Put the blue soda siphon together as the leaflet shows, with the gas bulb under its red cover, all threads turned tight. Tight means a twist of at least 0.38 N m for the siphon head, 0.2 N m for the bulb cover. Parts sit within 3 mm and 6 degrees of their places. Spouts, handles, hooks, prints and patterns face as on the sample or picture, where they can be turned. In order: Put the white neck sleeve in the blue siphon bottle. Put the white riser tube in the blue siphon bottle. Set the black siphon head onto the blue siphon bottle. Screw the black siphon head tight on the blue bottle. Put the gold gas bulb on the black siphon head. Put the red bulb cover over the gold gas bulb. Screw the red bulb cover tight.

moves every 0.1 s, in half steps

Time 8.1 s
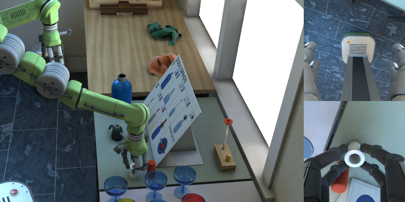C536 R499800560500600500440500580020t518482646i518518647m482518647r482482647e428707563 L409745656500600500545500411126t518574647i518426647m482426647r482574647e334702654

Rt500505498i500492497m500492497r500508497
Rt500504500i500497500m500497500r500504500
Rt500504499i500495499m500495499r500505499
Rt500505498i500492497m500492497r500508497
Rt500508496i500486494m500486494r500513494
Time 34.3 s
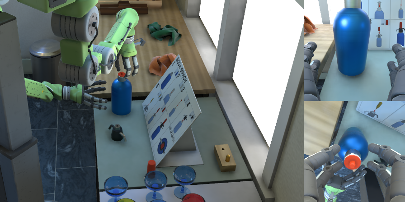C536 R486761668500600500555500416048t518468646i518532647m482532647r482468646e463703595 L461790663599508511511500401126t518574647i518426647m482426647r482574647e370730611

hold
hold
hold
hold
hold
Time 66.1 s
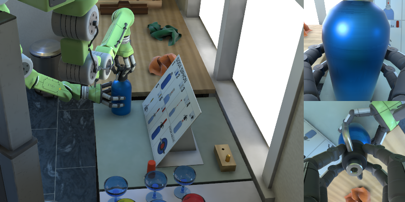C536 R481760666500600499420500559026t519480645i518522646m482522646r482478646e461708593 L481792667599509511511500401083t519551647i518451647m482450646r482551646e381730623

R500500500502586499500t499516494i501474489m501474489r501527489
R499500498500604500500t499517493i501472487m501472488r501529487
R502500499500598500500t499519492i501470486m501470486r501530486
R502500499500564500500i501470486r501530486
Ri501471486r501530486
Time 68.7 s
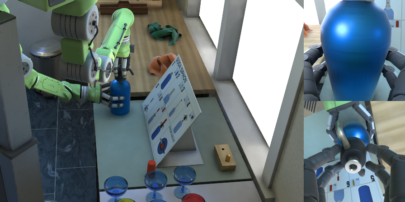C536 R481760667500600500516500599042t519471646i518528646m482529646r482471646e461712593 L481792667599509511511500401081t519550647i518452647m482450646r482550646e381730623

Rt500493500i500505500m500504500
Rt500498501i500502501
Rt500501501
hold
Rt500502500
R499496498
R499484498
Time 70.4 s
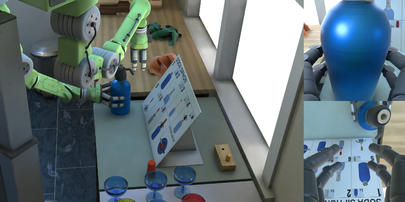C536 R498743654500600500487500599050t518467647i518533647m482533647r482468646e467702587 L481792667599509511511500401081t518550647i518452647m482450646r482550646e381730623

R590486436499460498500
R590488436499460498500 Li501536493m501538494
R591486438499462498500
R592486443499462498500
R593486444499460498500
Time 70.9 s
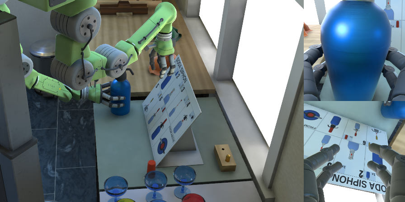C536 R522739639500600500454500589050t518467647i518533647m482533647r482468646e475696582 L481792667599509511511500401081t518550647i518453647m482451646r482550646e381730623

R594486446499460498500
R593486449499460498500
R595486450499460498500
R595486450499462498500
R587486453500464500500
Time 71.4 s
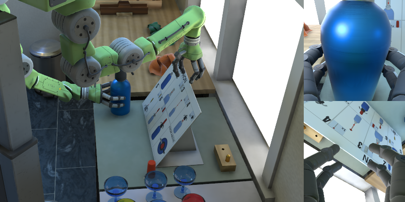C536 R550736624499600500423500564050t518467647i518533647m482533647r482468646e489689581 L481792667599509511511500401081t518550647i518453647m482451646r482550646e381730623

R576486458500468497500
R555490471500478497500
R533492481500486497500
R513496491
hold
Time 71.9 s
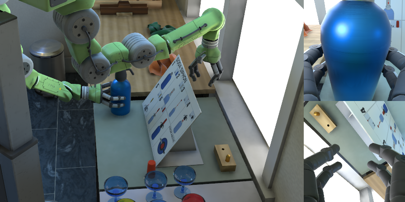C536 R564734618500600500413500548050t518467647i518533647m482533647r482468646e498685581 L481792667599509511511500401081t518550647i518452647m482451646r482550646e381730622

R497498500500500500500
hold
hold
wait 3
R496498501
Re498494501
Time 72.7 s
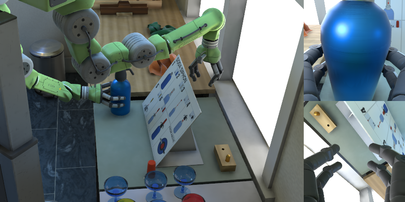C536 R564734618500600500413500548050t518467647i518533647m482533647r482468646e498685581 L481792667599509511511500401081t518550647i518453647m482451646r482550646e381730623

hold
hold
R496498498
R497498495 L498498497
R496498491 L499498491 B502500501
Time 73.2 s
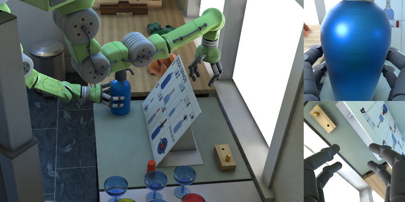C536 R564734618500600500413500548050t518467647i518533647m482533647r482468646e497684581 L481792667599509511511500401081t518550647i518452647m482451646r482550646e381729623

R496498483 L498498487500502500500 B504500503
R495498476500502500500 L499498481 B507501505
R494498470 L499498478500502500500 B509501507
R492498464499504498500 L499498474502504499500 B511502508
R490498458499504498500 L498498470i501535493m501537494r501462494 B512502510
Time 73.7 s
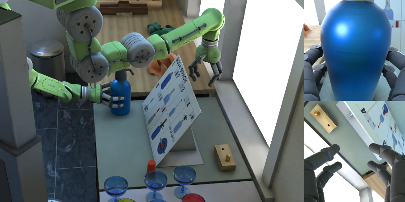C536 R564734618500600500412500548050t518467647i518533647m482533647r482468646e497685582 L481792666599509511511500401081t518550647i518453647m482451646r482550646e380730623

R491498453500504500500 L500498466500504500500 B513502511
R489498449500504500500 L498498460500506500500 B514502512
R490498444498506501500 L497498458 B515502512
R488498442498506501500 L497498458500504500500 B516502512
R488498442500504500500 L497498458500506500500 B517502512
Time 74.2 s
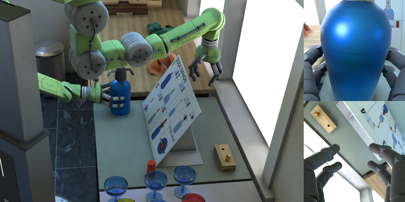C536 R564734618500600500413500548050t518467647i518533647m482533647r482468646e495687586 L481792666599509511511500401081t518550647i518453647m482451646r482550646e378730625

R488500442500504500500 L499498457500506500500 B517503513
R489500446498506501500 L498498460502506499500 B516503513
R490496448 L498498462 B515502512
R490496451500504500500 L496498463500504500500 B514502511
R491498453500504500500 L499498464500506500500 B513502510
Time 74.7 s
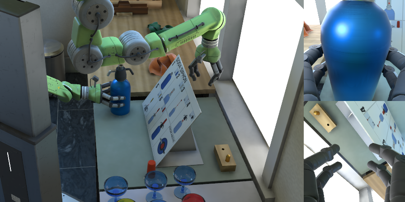C536 R564734619500600500412500548050t518467647i518533647m482533647r482468646e494688591 L481792667599509511511500401081t518550647i518453647m482451646r482550646e376730628

R490500458500504500500 L500498468 B511502509
R492498464 L499498474 B509501507
R493498473500502500500 L498498480500502500500 B508501506
R495498479 L498498484 B506501505
R496498488 L497498490500502500500
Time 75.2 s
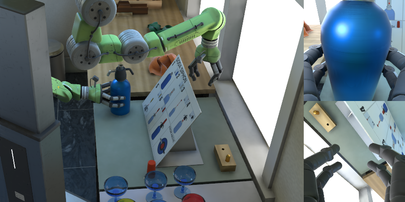C536 R564734619500600500412500548050t518467647i518533647m482533647r482468646e492689594 L481792667599509512512500401081t518550647i518453647m482451646r482550646e374730630

R497498495 B501500501
hold
hold
hold
R499500498t500501500i500499500m500499500
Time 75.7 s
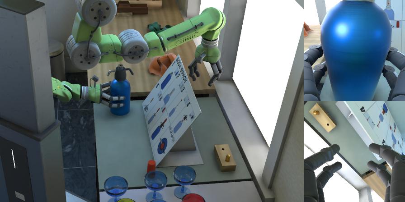C536 R564734619500600500412500548050t518467647i518533647m482533647r482468646e493689594 L481792667599509511511500401081t518550647i518453647m482451646r482550646e374730630

R507502493500496500500t500505500i500494500m500494500r500505501
R517508483500490500500i500490500r500510501e517510500
R535520470500482500500t500506500i500495500m500494500r500505501e529516496 Li501534494m501536495r501463494e496504498
R547534459500476500500t500506500i500495500m500494500r500506500
R553546447499472498500t500502499m500498499r500503499
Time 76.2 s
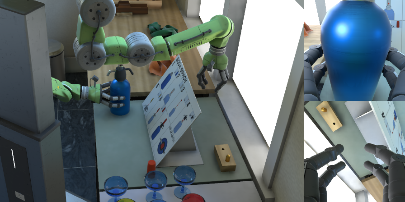C536 R572740612499600500406499535034t518475647i518525647m482525647r482475647e498691593 L481792667599509511511500401081t518550647i518453647m482451646r482550646e374731630

R550560440500468497500t500507498i500488497m500489497r500512497
R544568437500466497500t500502500i500498500m500498500r500501500
R538572436500466497500t500505499i500494498m500493498r500507498
R531576436499466498500t500499501i500504501m500503501r500496501
R528576436499466498500
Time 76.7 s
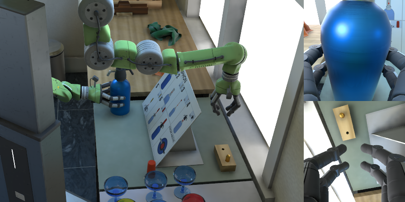C536 R584759596499600500400499505025t518479646i518520646m482520645r482481646e507696589 L481792667599509511511500401081t518550647i518453647m482451646r482550646e374731630

R525578435500466497500
R525578435500466497500
R525580435500466497500
R525578438500468497500
R521572443500470497500
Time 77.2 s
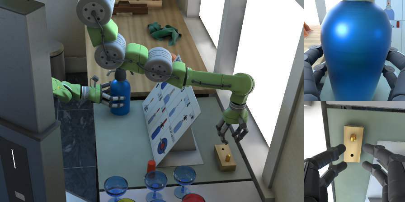C536 R591779580499600501403499476029t518478647i518522646m482522646r482478646e516699583 L481792667599509511511500401081t518550647i518453647m482451646r482550646e374731630

R516562454499474498500
R509546471499480498500e525492487
R502530486499488496500
R498514494
R496504498499498498500
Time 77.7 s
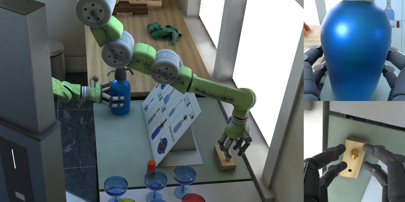C536 R594789574500600500407500463029t518478647i518522646m482522646r482478646e521698580 L481792667599509511511500401081t518550647i518453647m482451646r482550646e374731630

R497498500
R498498501500500500500
hold
hold
R499510498
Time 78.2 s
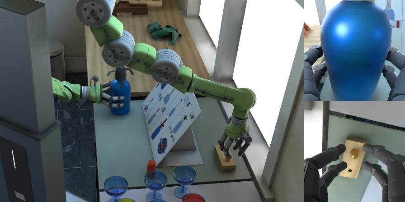C536 R594789575500600500407500463029t518478647i518522646m482522646r482478646e522698580 L481792667599509511511500401081t518550647i518453647m482451646r482550646e374731630

R498526497
R496540498
R497546500
R497540500
R497526500e509508499 Le500498500
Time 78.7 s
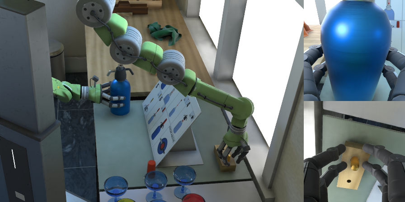C536 R594799574499600500407499463029t518478647i518522646m482522646r482478646e526699579 L481792667599509511511500401081t518550647i518453647m482451646r482550646e374731630

R497510500e500506500
hold
hold
hold
Rt500503500i500498500m500498500r500502500
Rt500505500i500492500m500496500r500505500
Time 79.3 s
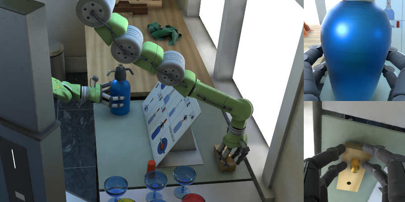C536 R594800574500600500407500463028t518478647i518522646m482522646r482478646e526700579 L481792667599509511511500401081t518550647i518453647m482451646r482550646e374731630

Rt500505500i500494500
R497498500t500505500m500496500r500505500
Rt500505500i500496500m500496500r500505500
Rm500496500r500505500
Ri500497500m500496500
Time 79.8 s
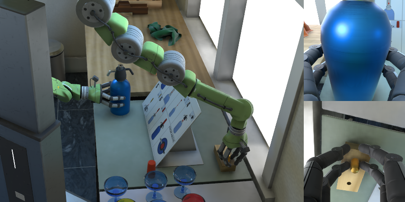C536 R594800574500600500407500463012t518487647i518515646m482517646r482485647e527700579 L481792667599509511511500401081t518550647i518453647m482451646r482550646e374731630

Rt500502499i500496499m500496499r500504499
Rt500506497i500492496m500491496r500510496
Rt500500501i500500501m500496500r500502500
Rt500498501i500502501r500502500
Ri500504502
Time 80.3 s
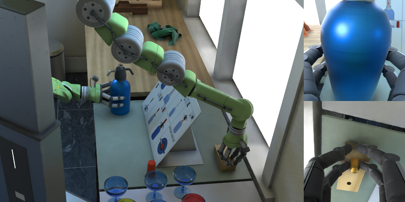C536 R594800574500600500407500463007t518488646i518511646m482515647r482485647e527700579 L481792667599509511511500401081t518550647i518453647m482451646r482550646e374731630

Rm500496499r500503499
Rm500495499r500504499
hold
R497490500m500495499r500505498
R497476500
R497458500m500494498r500506498
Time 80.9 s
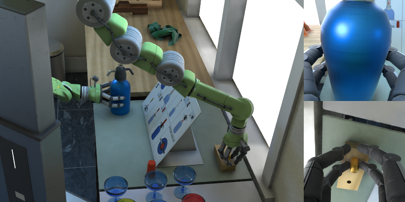C536 R594799574500600500407500463010t518487646i518513646m482515648r482485647e525700579 L481792667599509511511500401081t518550647i518453647m482451646r482550646e374731630

R497444500
R494432502r500506498
R489422508500496500500m500493497r500507498
R479414522500494500500
R469408539500494500500m500493497
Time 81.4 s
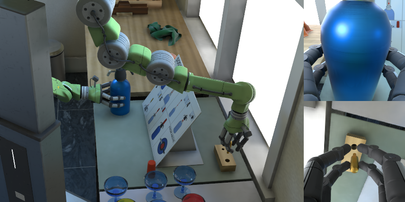C536 R592781576501600500408501461010t518487646i518513646m482514647r482485647e516700581 L481792667599509511511500401081t518550647i518453647m482451646r482550646e374731630

R461406549501494502500m500493497r500508497
R458406552501492502500
R458408552501492502500m500492497r500509497
R458408554500494503500
R454410557500494503500r500509497
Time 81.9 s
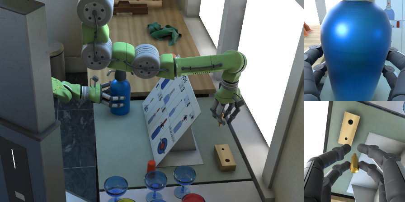C536 R582757590501600500410501456010t518487646i518513646m482514647r482485647e504697586 L481792667599509511511500401081t518550647i518453647m482451646r482550646e374731630

R454414560501492502500
R452420563501492502500
R450424567501492502500m500491496r500510496
R449428566500494503500e477476519
R452436561500494503500m500490496e483484517
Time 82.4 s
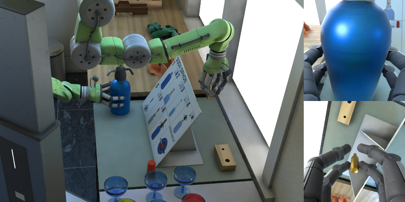C536 R569736606501600500413501450010t518487646i518513646m482514647r482486647e495691591 L481792667599509511511500401081t518550647i518453647m482451646r482550646e374730630

R463452551r500510496e490490514
R474468536501496502500e495496511
R484482519r500511496e500500507
R490492507m500489497e502500503
Re503498500
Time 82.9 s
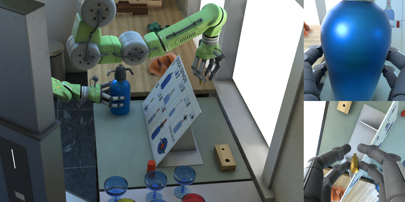C536 R564729614501600500415501448010t518487646i518513646m482514647r482486647e493690593 L481792667599509511511500401081t518550647i518453647m482451646r482550646e374731630

hold
Rm500488496
hold
R498498501m500488495r500512495
R501498504 L500498503 B499501498
R503498510500498500500m500487495 L500498507500498500500 B497502497
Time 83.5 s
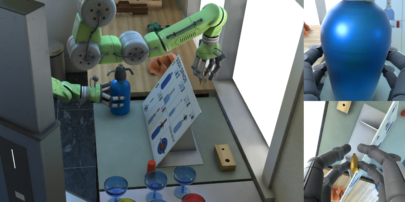C536 R564729615500600500415500448010t518487646i518513646m482514647r482486647e493690593 L481792667599509511511500401081t518550647i518453647m482451646r482550646e374731630

R504498517 L501498512 B495502495
R503496522500496500500r500513495 L500498514500496500500 B494503493
R507498527500496500500 L502498516500496500500 B493504491
R509498533500496500500 L502498520500496500500 B491505489
R511496539502496499500m500487494 L503498525500496500500 B490505488
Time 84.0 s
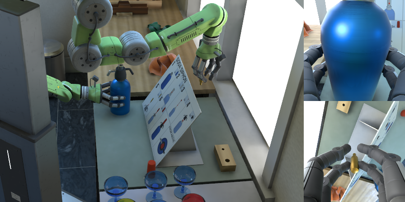C536 R564729615500600500415500448010t518487646i518513646m482514647r482486647e494689592 L481792667599509511511500401081t518550647i518453647m482451646r482550646e374731630

R513496542502494499500m500486494 L504498527500494500500 B489506487
R514498544502494499500r500514495 L504498527500494500500 B488506486
R516498550500494500500 L505498531500494500500 B487507485
R515496553500494500500 L506498533500492500500 B486507484
R516496554500492497500m500486494 L505498535500492500500 B486507483
